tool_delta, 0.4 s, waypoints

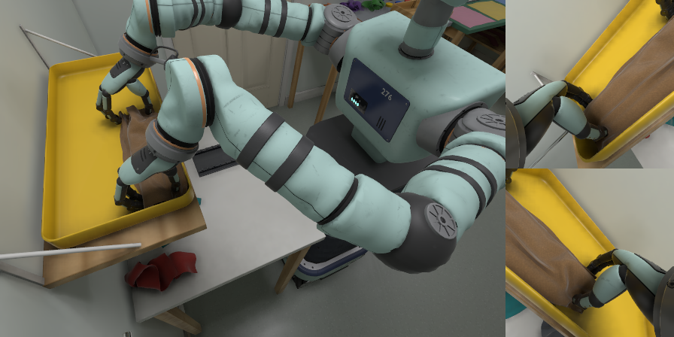R -237 358 398, 0 100 0, -91 0 -41, 49, tips 12 9 104, 18 69 105, 3 72 105. L -149 358 211, 0 100 0, 91 0 41, 45, tips 12 -8 104, 17 -64 105, 4 -66 105. Base. Camera 709, 2 80 59, 100 -3 0

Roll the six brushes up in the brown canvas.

R500501501500500500487t500506500i500492500m500492500 L500499502500500500486t501494500i500508500m500508500 B500500500
